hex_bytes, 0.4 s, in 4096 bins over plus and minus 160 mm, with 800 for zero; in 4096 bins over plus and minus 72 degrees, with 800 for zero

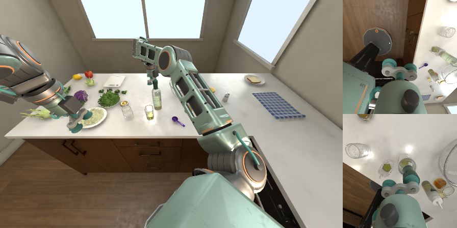R -126 406 675, -2 100 1, 58 0 82, 0. L -273 272 230, 13 99 9, 20 -11 97, 40. Camera 1564, 0 72 70, 100 0 0

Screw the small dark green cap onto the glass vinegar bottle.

8107FC81C8237F585BFFF7FD807802800800800000
